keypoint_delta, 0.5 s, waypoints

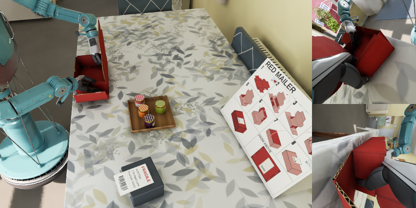R -292 806 896, 76 63 16, -20 -1 98, 0, tips 15 41 124, 20 53 126, 5 53 125. L -309 809 1116, 23 97 5, -16 -2 99, 5, tips 14 -38 123, 21 -58 124, 3 -58 124. Base. Camera 831, -1 71 70, 100 1 0

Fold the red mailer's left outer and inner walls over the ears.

R499511499502495499502496499t503521491i499484493m500494497 L496502531511499432507488443t505472485i500515494m501507497 B500500500
